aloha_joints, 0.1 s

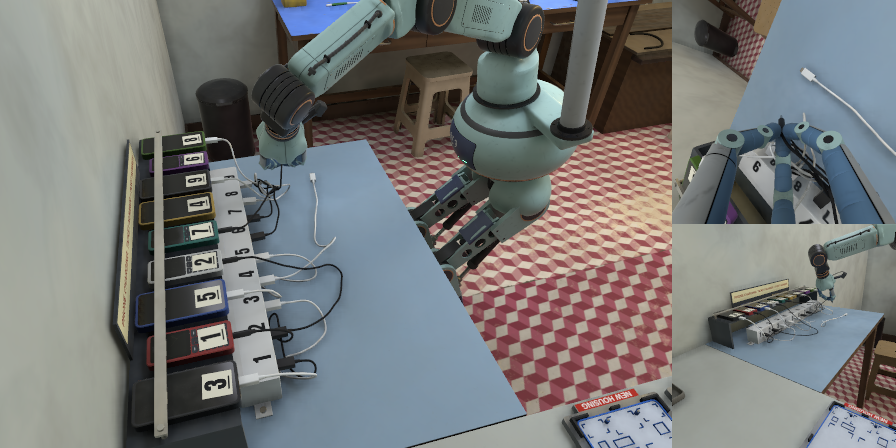R joints -32 54 44 -33 94 -53, 555 213 96, -2 -56 -83, 2 83 -56, 1, tips 0 -12 146, 8 2 146, -5 2 145. Torso joints 203. Base. Camera 655 1061 672, -18 -73 -66, -97 25 0
[-0.551, 0.939, 0.761, -0.575, 1.643, -0.923, 0.01, 0.000, -0.012, 0.146, 0.008, 0.002, 0.146, -0.005, 0.002, 0.145, 0.203, 0.000, 0.000, 0.000]

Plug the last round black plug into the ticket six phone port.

[-0.560, 0.933, 0.786, -0.614, 1.623, -0.950, 0.00, 0.000, -0.011, 0.146, 0.001, -0.001, 0.142, 0.001, -0.002, 0.141, 0.203, 0.000, 0.000, 0.000]
